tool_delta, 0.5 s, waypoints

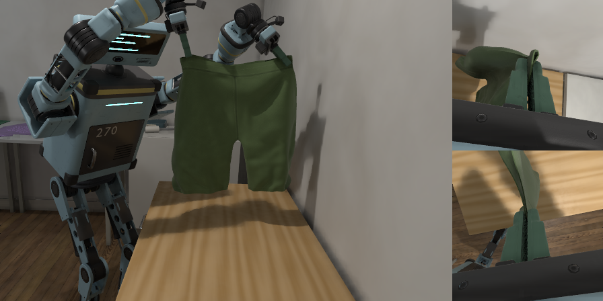R -125 -7 1158, 31 95 0, 7 -2 -100, 3. L 204 2 1185, 67 70 -25, -4 -31 -95, 4. Base. Camera 1370, 2 26 97, 100 -6 0

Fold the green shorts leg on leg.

R500500499500500500502 L500500500500500500501 B500500500
